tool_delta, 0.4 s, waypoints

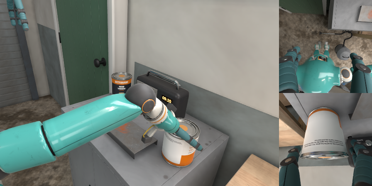R 148 364 461, 58 71 40, -58 1 82, 126, tips 0 -75 146, 12 74 147, -12 74 147. L -439 94 720, 0 100 0, 66 0 -75, 126, tips 0 75 145, 12 -74 147, -12 -74 147. Camera 460, 2 44 90, 100 -5 0

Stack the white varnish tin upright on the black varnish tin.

R500500517500500500500t500500500i500500500m500500500 L500500500
